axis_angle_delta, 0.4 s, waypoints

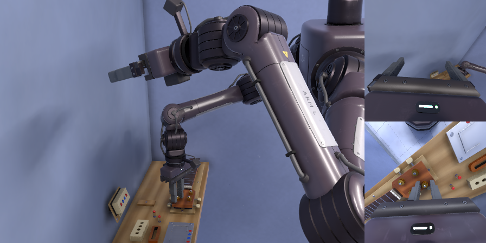R 491 -276 898, 0 0 -100, 48 88 0, 25. L 473 195 1428, 80 -53 -29, -54 -84 5, 110. Base. Camera 260 1003 1592, 15 -94 -31, -99 -15 -3

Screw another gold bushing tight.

right position: 0.0 -0.1 0.0; rotation: 0.00 0.00 1.00 25.1
left position: 0.0 0.0 0.0; rotation: 0.32 -0.95 -0.01 0.1
base: 0.0 0.0 0.0
